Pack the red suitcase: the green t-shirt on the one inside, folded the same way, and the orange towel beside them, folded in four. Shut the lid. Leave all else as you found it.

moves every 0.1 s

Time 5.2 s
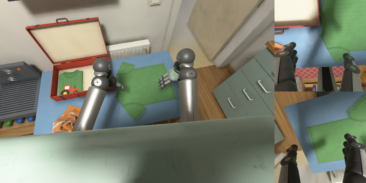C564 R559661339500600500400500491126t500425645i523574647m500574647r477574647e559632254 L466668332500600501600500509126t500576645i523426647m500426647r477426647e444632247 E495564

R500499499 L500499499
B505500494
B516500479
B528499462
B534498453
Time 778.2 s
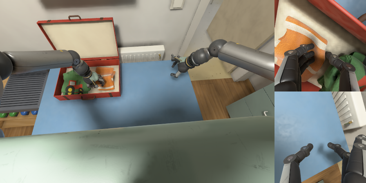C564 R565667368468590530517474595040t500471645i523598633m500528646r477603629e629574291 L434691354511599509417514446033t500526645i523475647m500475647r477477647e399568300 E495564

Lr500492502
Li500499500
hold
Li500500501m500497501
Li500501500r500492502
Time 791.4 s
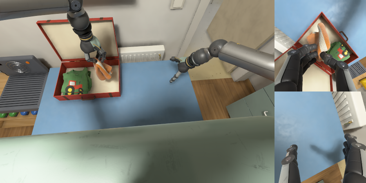C564 R565666367467590530517475595126t500424645i523574647m500574647r477574646e629574290 L449631359500600500430500429004t500508644i523482647m500486647r477482647e406533305 E495564

R497494495499501505500t500505500i500495500m500495500r500494500 L502491498500498500500
R496492494499502506500t500508500i500492500m500492500r500491500 L503489498500497500500
R496491494499502507500t500510499i500490500m500490500r500490500 L504490498500497500500
R495491493499502507500t500510499i500490500m500490500r500490500 L505490499500496500500e505493501
R494490492499502507500t500508500i500489500m500489500r500490500 L505489499500496500500e506491501
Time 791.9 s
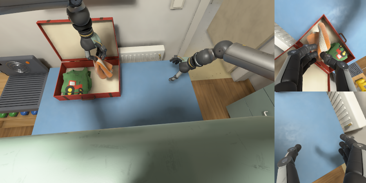C564 R562662364458586529524479595106t500437645i523560647m500561647r477560647e632573286 L451626359499600500434500425004t500508644i523482647m500486647r477482647e407530305 E495564

R492489492499503508500t500507500i500489500m500489500r500489500 L506488498500496500500e507490501
R491489492499503509500t500506500i500489500m500489500r500489500 L507489498500496500500e508491502
R490488490498503509500t500507500i500496500m500496500r500495500 L508490498500495500500e508493502
R490487489498503509500t500507500i500496500m500496500r500496500 L509491499500495499500
R489486489499503510500t500504500i500500499m500501500r500499500 L510493498500495499500
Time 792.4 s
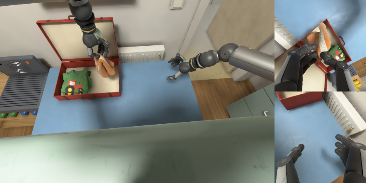C564 R557656360446579529532487594087t500445646i523550647m500550647r477549647e636572281 L456621359500600500441500419004t500508644i523482647m500486647r477482647e409525306 E495564

R487485489500503511500t500500499i500497500m500497500r500497500 L511493498500494500500
R486484487500503511500i500499500m500500499r500499500 L513494498500493500500e513493504
R484482486502503512500t500502499m500498499 L516495498500492500500e515491504
R482480484503503513500i500499500m500500499r500499500 L518495498500491500500e516495505
R480479483502503513500t500507500i500497500m500497500r500497500 L520496497500490500500e516500506
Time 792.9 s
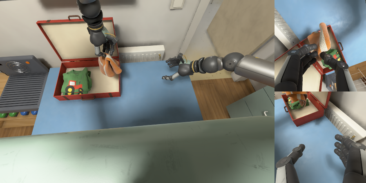C564 R548647353432564535540493592083t500447645i523548647m500548646r477548647e640570273 L465619359500600500454500411004t500508644i523482647m500487647r477482647e415523307 E495564

R479479484502503513500t500502500i500499500m500500501r500499500 L520496498500490500500
R478480484503504513500t500502500r500501500 L521497498500491500500m500510496
R477483485503504513500i500501500m500501500 L521498498500491500500e518498505
R479485487503503512500r500501500 L519498497501491500500e519494504
R481488488503503511500 L518498498501492500500e516496503
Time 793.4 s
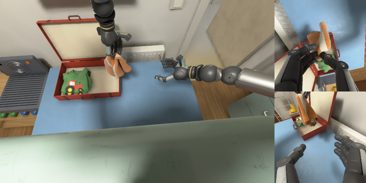C564 R537637346422546542546499589081t500450645i523547647m500548647r477548647e642570267 L476618358499600500470500405004t500508644i523482647m500487646r477482647e424522310 E495564

R483491490503503508500 L515499498500493500500e515501504
R482492490503503506500 L514500499500493499500e514503504
R483492491503503505500 L514500499500494499500
R484493492503503505500 L513500498500495500500
R485494492503503504500 L512499498500495500500
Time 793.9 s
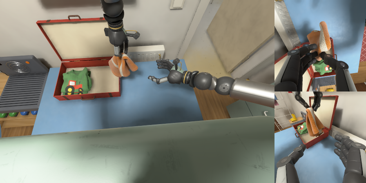C564 R529633342420535548552500586081t500450645i523547647m500548646r477548647e642574266 L484618358500600500481500402004t500508644i523482647m500487646r477482647e430522312 E495564

R486495493503503504500 L512500498500495500500
R487496494503503504500 L511500499500495500500
R488497494502503504500 L510501499501496500500
R489498495502502504500 L508501499501496500500
R489498496502502503500 L507501499500496500500
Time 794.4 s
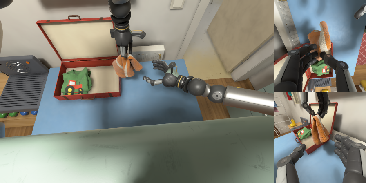C564 R523631339420527553555500583081t500450645i523547647m500548646r477548647e640579266 L490618358499600500488500401004t500508644i523482647m500487646r477482647e435524313 E495564

R492499497502502503500 L506500499500497500500
R495499498 L504500499500498499500
hold
L499499498500500500500
hold
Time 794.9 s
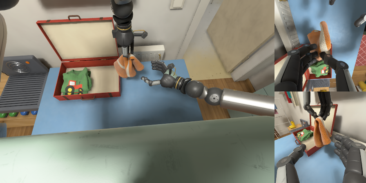C564 R521631339420524555557500582081t500450645i523547647m500548646r477548647e639582266 L492619358500600500491500400003t500508644i523482647m500487646r477482647e437525313 E495564

hold
hold
hold
hold
hold
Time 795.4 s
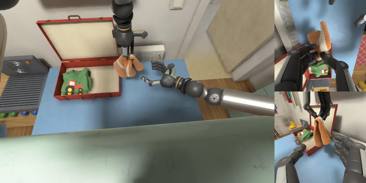C564 R521631339420524555557500582081t500450645i523547647m500548646r477548647e639582266 L492619358500600500491500400003t500508644i523482647m500487646r477482647e437524313 E495564

R499499498
hold
hold
hold
hold
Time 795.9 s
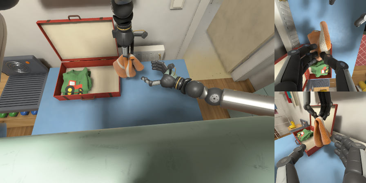C564 R521631339420524555557500582081t500450645i523547647m500548646r477548647e639582265 L492619358500600500491500400003t500508644i523482647m500487646r477482647e437524313 E495564

hold
hold
hold
hold
hold
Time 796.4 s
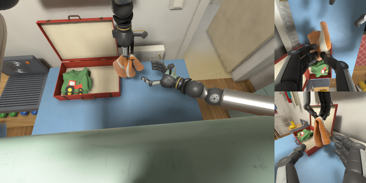C564 R521631339420524555557500582081t500450645i523547647m500548646r477548647e639582265 L492619358500600500491500400003t500508644i523482647m500487646r477482647e437524313 E495564

hold
hold
hold
hold
hold
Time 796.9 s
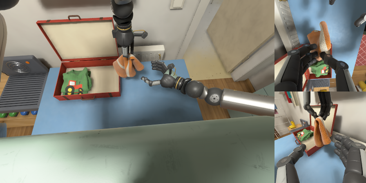C564 R521631339420524555557500582081t500450645i523547647m500548646r477548647e639582265 L492619358500600500491500400003t500508644i523482647m500487646r477482647e437524313 E495564

hold
hold
hold
hold
hold
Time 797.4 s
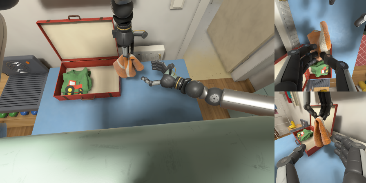C564 R521631339420524555557500582081t500450645i523547647m500548646r477548647e639582265 L492619358500600500491500400003t500508644i523482647m500487646r477482647e437524313 E495564

hold
hold
hold
hold
hold
hold
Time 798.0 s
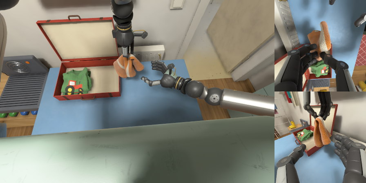C564 R521631339420524555557500582081t500450645i523547647m500548646r477548647e639582265 L492619358500600500491500400003t500508644i523482647m500487646r477482647e437524313 E495564

R496501503501501499500t500499500i500502500m500501500r500502500
R494502507502503499500t500496500i500505500m500505500r500505500e493507508
R492503510502503499500t500493500i500508500m500507500r500508500
R490503511502503499500r500506500
R489504511503504499500
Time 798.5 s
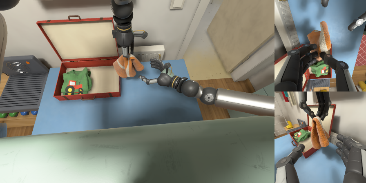C564 R518633343422524558560498580090t500446645i523553647m500553647r477553647e635586269 L492619358500600500491500400003t500508644i523482647m500487646r477482647e437525313 E495564

R487504511503505499500
R485504511503505499500
R485504510504505498500
R484504508504505498500
R483504507503504498500
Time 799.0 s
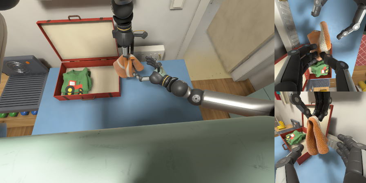C564 R511636350429521567567491574094t500443645i523555647m500555647r477555647e628596272 L492619358500600500491500400003t500508644i523482647m500487646r477482647e437525313 E495564

R482503506503504499500
R482502504503504499500
R483502503503504498500
R484501502502503498500
R486501501502503499500
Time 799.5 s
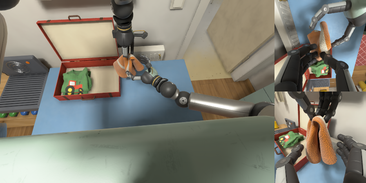C564 R502637353434520573571485569094t500443645i523555647m500555647r477555647e618605274 L492619358500600500491500400003t500508644i523482647m500487646r477482647e437525313 E495564

R489500501502503499500 L499499499
R493500499
R497499499
hold
hold
R501499498t500506500i500497500m500496500r500497500
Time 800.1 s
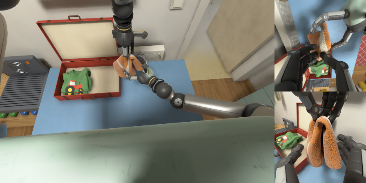C564 R499638353436519575573484567094t500443645i523555647m500555647r477555647e615608274 L492619358500600500491500400003t500508644i523482647m500487646r477482647e437525313 E495564

R501499497t500510500i500493500m500493500r500494500
Rt500512500i500490500m500490500r500490500
Rt500509500i500489500m500489500r500489500
Ri500489500m500488500r500488500
Rt500504500i500488500m500488500r500488500
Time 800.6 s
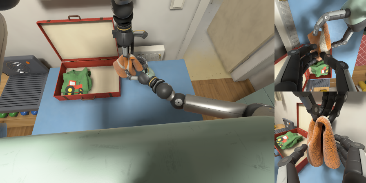C564 R499637353436519575573484567070t500455645i523543647m500542646r477543647e615608274 L492619358500600500491500400003t500508644i523482647m500487646r477482647e437525313 E495564

Rt500505500i500488500m500488500r500488500
R500499499t500506500i500488500m500490500r500489500
Rt500509500i500495500m500495500r500495500
Rt500510500i500496500m500496500r500496500
Rt500502500m500498500
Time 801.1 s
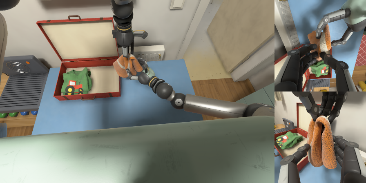C564 R500637353436519575573484567049t500463645i523530647m500530647r477530647e615607274 L492619358500600500491500400003t500508644i523482647m500487646r477482647e437525313 E495564

Rt500507499i500494499m500494499r500493499
Rt500513497i500490498m500491498r500490498
Rt500515497i500490498m500490498r500490498
Rt500513498i500491499m500492499r500492499
Rt500505499m500495500r500495500
